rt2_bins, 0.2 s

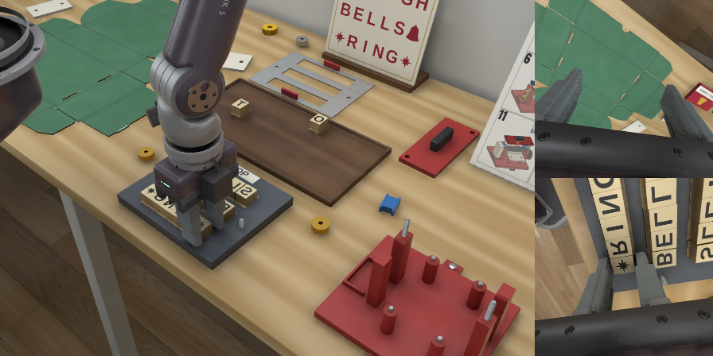R 214 -313 833, 0 1 -100, 91 -41 0, 30. L 459 198 1052, 0 0 -100, 0 100 0, 94. Base. Camera -277 -563 1396, 71 23 -66, 30 -95 -1

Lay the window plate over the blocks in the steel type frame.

0 131 128 138 128 128 130 174 128 128 128 128 128 128 0 128 128 128
